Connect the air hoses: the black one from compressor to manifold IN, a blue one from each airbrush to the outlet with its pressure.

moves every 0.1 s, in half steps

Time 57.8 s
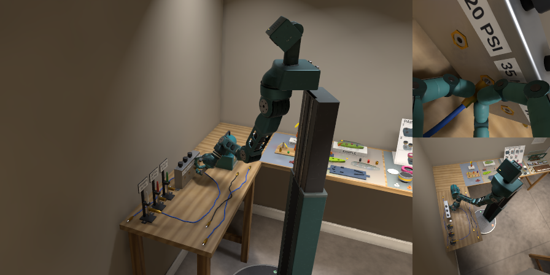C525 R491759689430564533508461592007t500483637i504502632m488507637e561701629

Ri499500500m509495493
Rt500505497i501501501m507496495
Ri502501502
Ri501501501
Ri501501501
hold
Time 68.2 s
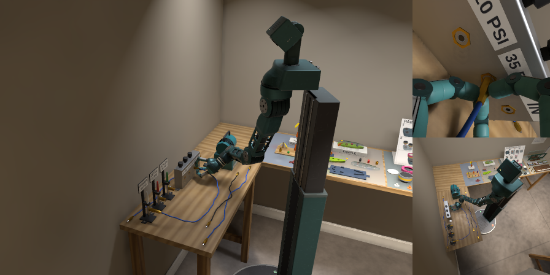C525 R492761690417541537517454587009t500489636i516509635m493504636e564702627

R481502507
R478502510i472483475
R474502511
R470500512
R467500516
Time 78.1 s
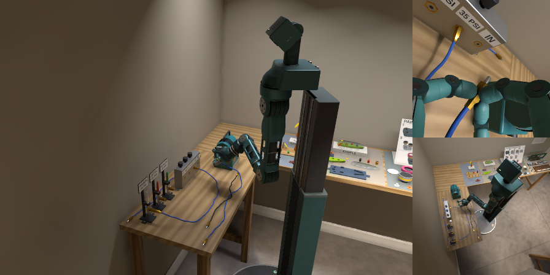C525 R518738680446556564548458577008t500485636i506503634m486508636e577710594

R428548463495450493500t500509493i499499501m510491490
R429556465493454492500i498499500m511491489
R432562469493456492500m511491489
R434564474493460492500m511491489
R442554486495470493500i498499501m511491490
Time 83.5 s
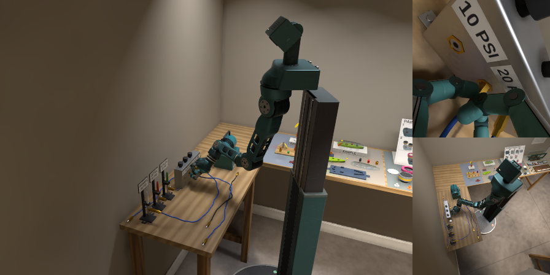C525 R484759675432565534509461592014t500488639i484490618m487508639e562705618

Rt500528472i496498498m534480460
hold
hold
R500502500t500526475i499500500m532482464
R496502501t500514486i513507510m520489480
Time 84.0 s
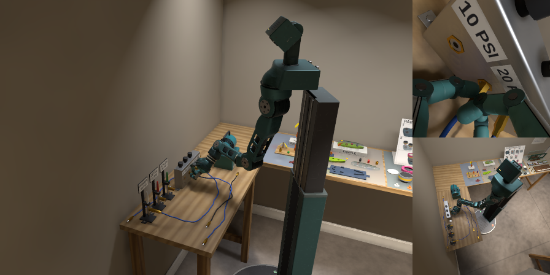C525 R484759675432565534509461592014t500488640i484491619m487508639e562705618

R494502502t500498496i526515516m502499494
R492502503t500491497i530517517m495503497
Rt500491497i533519516m494503497
R494504500t500492499i528516511m494503499
Rt500498500i527516511m497502500
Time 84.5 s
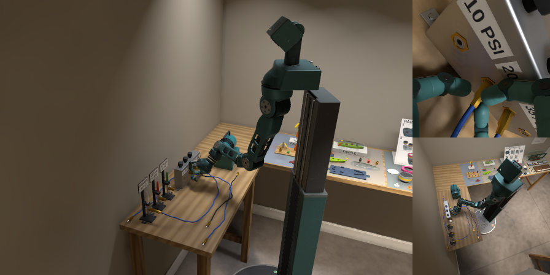C525 R485760675432565534509461592020t500477636i509505630m481511635e562705617

R486492507i526515511m500500501
R489484506t500502500i526515510
R495474504t500501500i526515510
R504460499499500498500i524514509
R511450488497500497500i521512508
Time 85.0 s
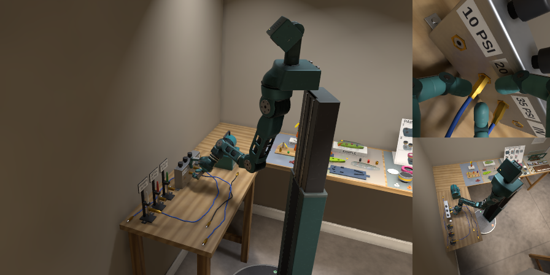C525 R487754673431564535510461592034t500479636i529517639m482511636e564707615

R517456458487502492500i515509506
R527472425475504488500i499499501
R529486407468506486500i486492496
R525498402465506485500i483490495
R521506402465506485500i487492495
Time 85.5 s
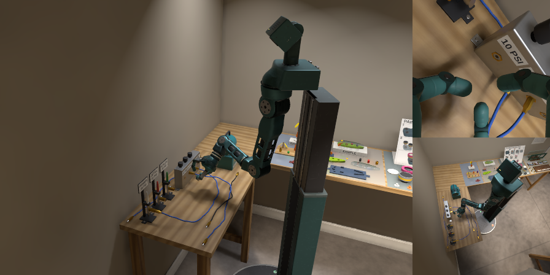C525 R494749652441578520511484598030t500479636i523513639m482511636e569709606

R517510403465506485500
R517512403463506485500
R517512403463506485500
R517514401462504483500
R517516403464504483500
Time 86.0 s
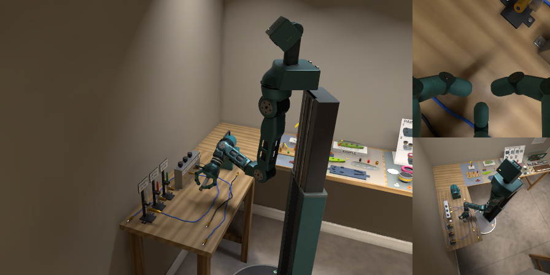C525 R499753624454589495517515598026t500479636i519511636m482511636e574710598

R517516403464506483500
R515516404462506483500
R516520406462504483500
R516522406462504483500
R516524406465504485500
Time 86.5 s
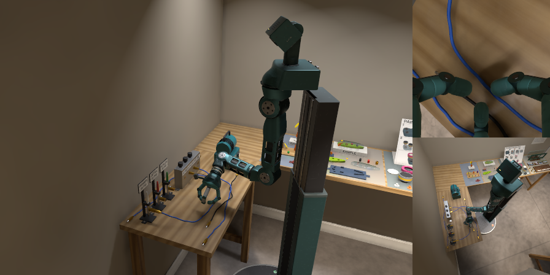C525 R504758598467588467526542587026t500479636i519511636m482510636e579710593

R517528407466504486500
R515530416468504488500
R514530430471504491500
R508522451481504494500
R506514468488502496500
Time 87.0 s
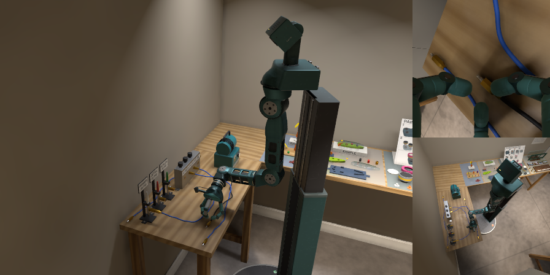C525 R507765579474581448534558574026t500479636i519511636m482510636e583710591

R503508484
R501502496498500501500
hold
hold
R501514502
R499528504498502501500
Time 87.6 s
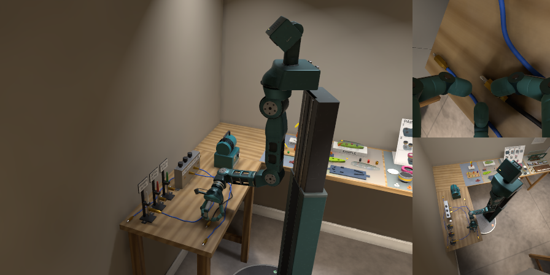C525 R508766577474580446534560573026t500479636i519511636m482510636e583710592

R499530504
R499522504
R499514503
R500510500
hold
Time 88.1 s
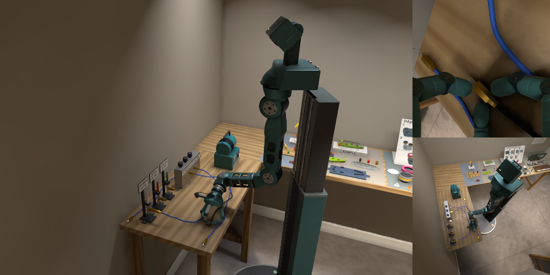C525 R507772578474580446534561572026t500479636i519511636m482510636e581710593

hold
R500504500t500501500i498499500m502499500
R500506500t500504500i496498500m504498500
Ri496498500
Rt500504500i496498500m504498500
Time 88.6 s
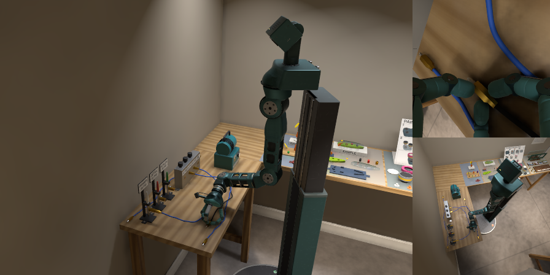C525 R508772578474580446534560572018t500483636i515509636m485509636e581710593

R499506498t500504500i496498500m504498500
Rt500504500i496498500m504498500
Rt500504500i501500500m499500500
Rt500504500
Rt500504500
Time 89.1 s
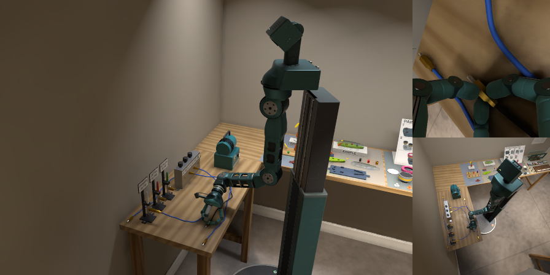C525 R507772578474580446534560572012t500489636i514508636m486508636e581710593

Rt500504500
Rt500501499i498499499m502499499
Rt500502498i495497497m505497497
hold
Ri494497497m506497497
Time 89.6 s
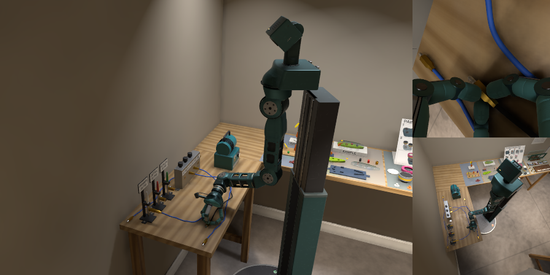C525 R507772578474580446534560572011t500491635i514508636m487508636e581710593

Rt500502499i493496496m506497496
Rm507496495
Ri492496495m508496495
Rt500502499i491496494m509496494
R501494497i490495494m510495494
R501482497t500503499i490495493m510495493
R500468500i489495492m511495492
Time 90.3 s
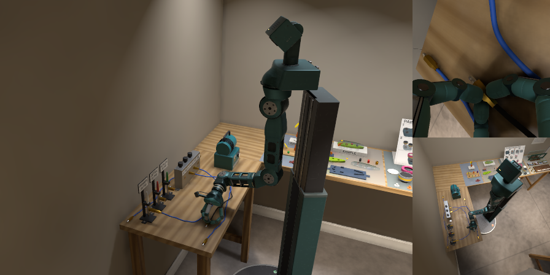C525 R508770578474580446534560572009t500493633i514508637m487508636e582710592

R501458504496500499500i488494491m512494491
R508444510489502499500i487494490m513494490
R515430518482506498500i487494490m513494490
R522418526474510498500i487495491m513495491
R526408533468514498500i487495491m513495491
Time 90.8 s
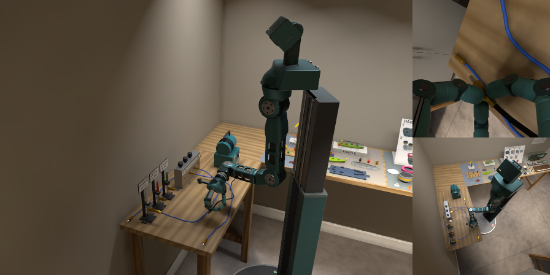C525 R511751582471571436539570560008t500494633i514508637m487508636e584709589

R530406536466516499500t500500501i487495490m513495490
R530406538468518498500i487495490m513495490
R531408542468520498500i487495490m513495490
R530408545466520501500i487495490m513495490
R530410549469522502500t500500502i487495490m514495490
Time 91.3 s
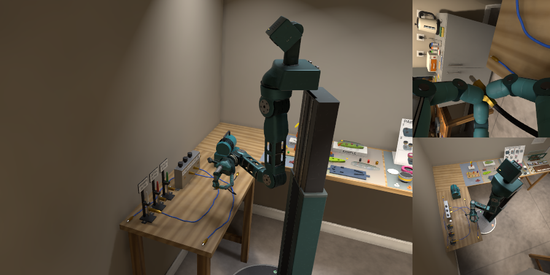C525 R519726593458549424547584528008t500494633i514508637m487508636e583709585

R531412553472522503500i486495490m514495490
R532416555472520505500i486496490m514496490
R534418560475520509500i486496489m514496489
R536424568481518513500i486496489m514496489
R537428572486518515500i486496490m514496490
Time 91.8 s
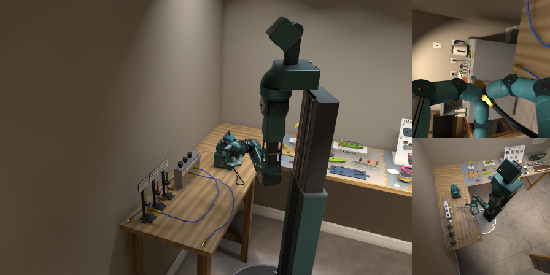C525 R528704609441530425543590502009t500492635i514508636m487508636e579710587

R538434578491518516500i486496490m514496490
R537442582493516517500t500501500i486496490m514496490
R533452590500518517500i486496490m514496490
R529458596504522518500i486496490m514496490
R521472598510526516500i486496490m514496489
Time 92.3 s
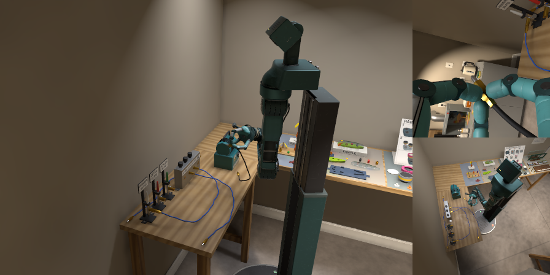C525 R536690633424518437528596495009t500492636i514508636m487508636e578710602

R514486601513530513500i486496489m514496489
R501504601515532507500i486496489m514496489
R490520599518536502500t500501500i486496489m514496489
R479538592518538498500i486496490m514496489
R472550584517538494500i486496490m514496489
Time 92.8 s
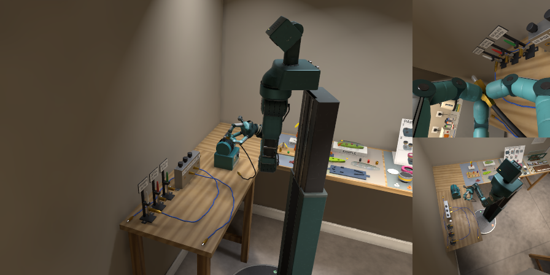C525 R534695660408523467523597501009t500492636i513508636m487508636e580708615

R467560575516538492500i486496490m514496489
R465568569517538488500t500501500i486496490m514496489
R462574562516538484500i486496490m514496489
R463578557513536483500i486497490m514496490
R465582552513534483500t500501499i486497490m514496489
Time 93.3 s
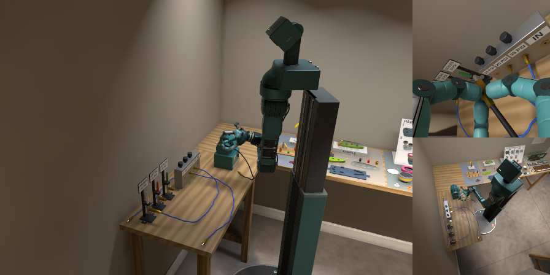C525 R524714679407536502536593505009t500492636i513508636m487508636e579708613

R465586550512534481500i486497490m514496489
R465588546512532479500i486497490m514496489
R468590541511532477500i486497491m514497490
R467592539509530476500t500501500i486497491m514497490
R466592537509528476500i486497491m514497490
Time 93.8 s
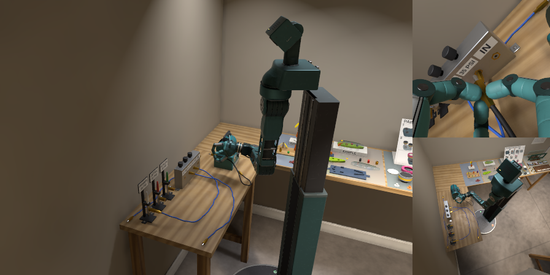C525 R515739692420552531555584501010t500491636i513508636m487508636e576709610

R466590535509526476500i486497491m514497490
R463588534507524478500i486497490m514497489
R462572530505520483500i486497490m514497489
R463550521502514489500i486497490m514497489
R465526516i486497491m514497490
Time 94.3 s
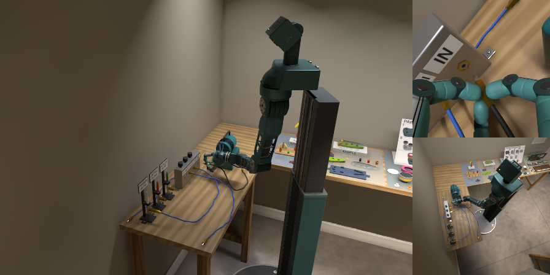C525 R506758700436561547567574494010t500491637i513508636m487507636e572708614

R472512512i486497491m514497490
R484502508i486497491m514497490
R494500502499500498500i486497491m514497490
Ri486497491m514497490
Ri486497491m514497490
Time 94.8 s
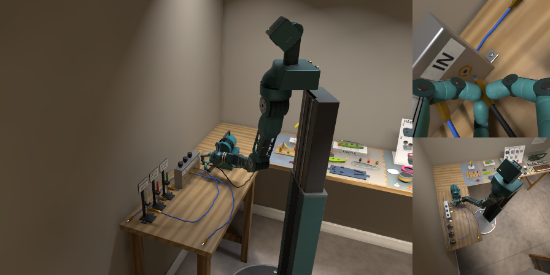C525 R503759701437562547568574494010t500491637i513508636m487507636e570707617

Ri486497491m514497490
Ri486497491m514497490
Ri486498491m514497490
Rt500502499i486498491m514497490
Ri486498491m514497490
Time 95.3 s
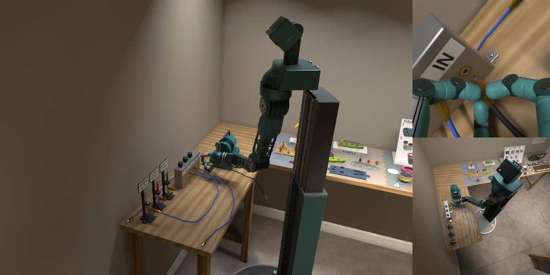C525 R503759701437562547567574494010t500491637i513508636m487507636e570707617

Ri486498491m514497490
Ri486498491m514497490
Ri486498491m514497490
Ri486498491m514497490
Rt500502498i486498491m514497490
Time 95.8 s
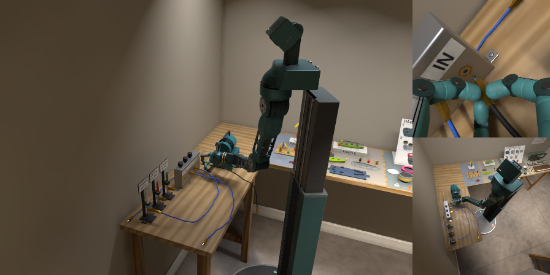C525 R503759701437562547567574494010t500491637i513508636m487507636e570707617

Ri486498491m514497490
Ri486498492m514497491
Ri486498491m514497490
Rt500501500i486498491m514497490
Ri486498491m514497490
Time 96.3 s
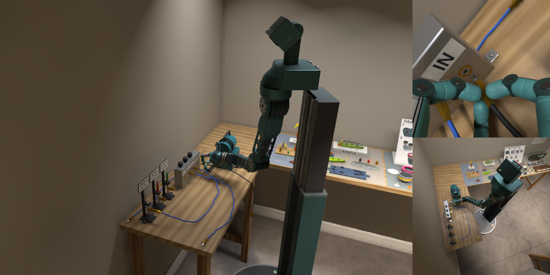C525 R503759701437562547567574494009t500491636i513508636m487507636e570707617

Ri486498491m514497491
Ri486498491m514497490
Ri486498491m514497490
Ri486498491m514497490
Ri486498491m514497490
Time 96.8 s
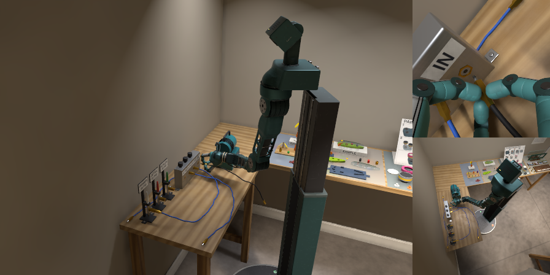C525 R503759701437562547567574494010t500491636i513508636m487507636e570707617

Ri486498491m514497490
R498500501501498502500i486498491m514497490
R498500501502496506500i486498491m514497491
R496500501503492509500i486498491m514497491
R494500500507488514500i486498491m514497491
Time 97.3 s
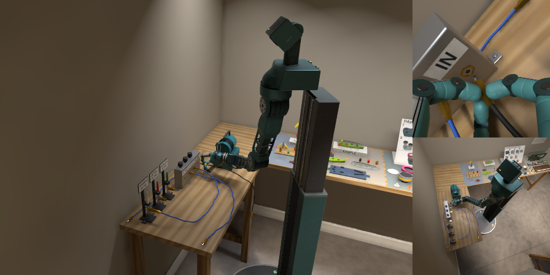C525 R502759701431557545564577498010t500491636i513508636m487507636e570706620

R491498503507488514500i486498491m514497491
R489498506503494509500i486498491m514497490
R486498507501498504500i486498491m514497490
R484500503500498500500i486498491m514497491
R488500502i486498491m514497491
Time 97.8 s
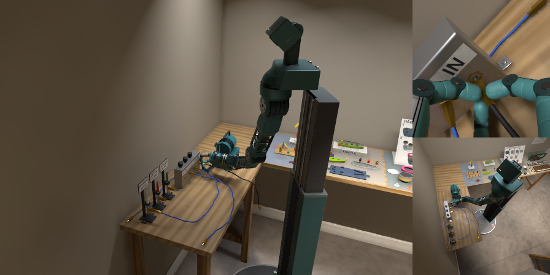C525 R499758702426552543559581503009t500491636i513508636m487507636e567703628

R494500502i486497491m514497491
Ri486498492m514497491
Rt500501499i486498492m514497491
Ri486498491m514497491
Ri486498491m514497491
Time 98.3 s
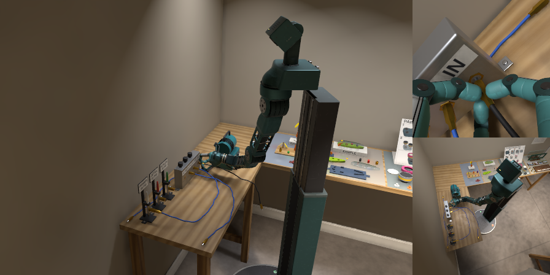C525 R499758703426552543559581503009t500491636i513508636m487507636e567702628

Ri486498491m514497490
Ri486498492m514498491
Ri486498492m514498491
Ri486498492m514498491
Ri486498492m514498491
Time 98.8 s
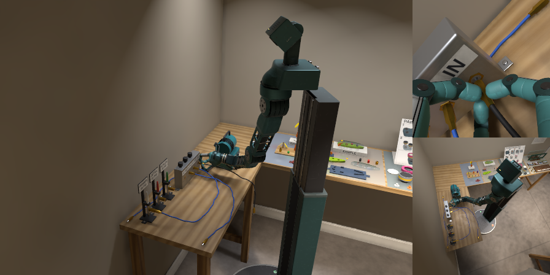C525 R499758703426552543559581503009t500491636i513508636m487507636e567702628

Ri486498492m514498491
Ri486498492m514498491
Ri486498492m514498491
Ri486498492m514498491
Ri486498492m514498491
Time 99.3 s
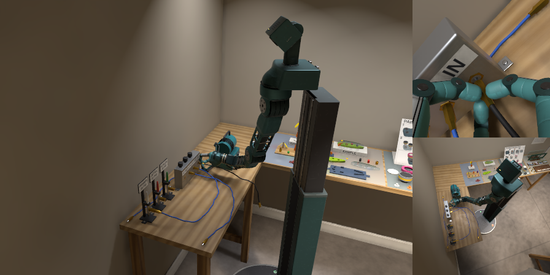C525 R499758703426552543559581503009t500491636i513508636m487507636e567702628

Ri486498492m514498491
Ri486498492m514498491
R498500501t500506496i480494484m521493483
Rt500514489i472489473m528488472
R494500502t500517485i469486466m531486465
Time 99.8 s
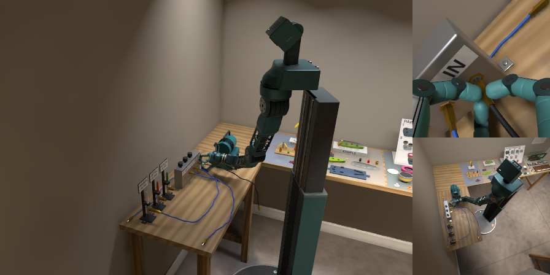C525 R498758703426552543559581503009t500492635i513508636m487507636e567702629

R492500503i469486466m531486465
R489500504t500516487i469486465m531486464
R486500507t500515490i469486465m531486464
R484498508t500514492i469486464m531486463
R480496509t500513493i469486464m531486463
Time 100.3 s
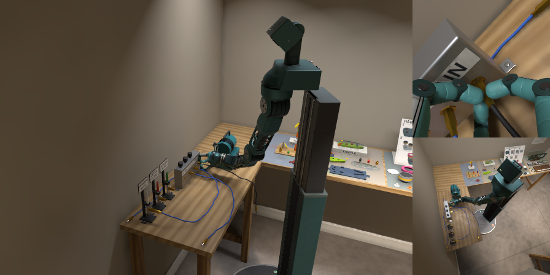C525 R497759703427552543559581503008t500494632i513508636m487507636e565701631

R472496512i469486464m531486463
R469498515t500517485i472484468m528484468
R467496516
R468498517t500516488i471483469
R474498515t500513493
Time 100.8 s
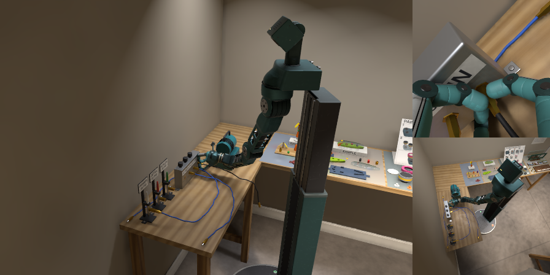C525 R494759704426552543559581503005t500499625i514508636m487508636e563699634

R481498511t500510498
hold
hold
hold
hold
